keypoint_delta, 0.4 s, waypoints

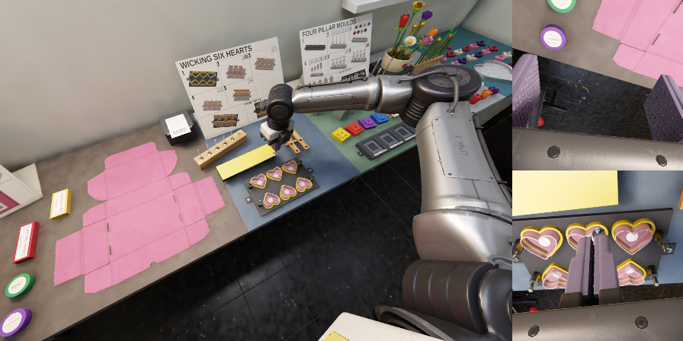R 66 497 416, 0 100 1, 83 0 55, 1. L -603 355 49, 0 100 0, 79 0 61, 94. Camera 1398, 0 85 53, 100 0 0

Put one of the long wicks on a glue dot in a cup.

R588506421496499499506499500 L500500500499500500499500500
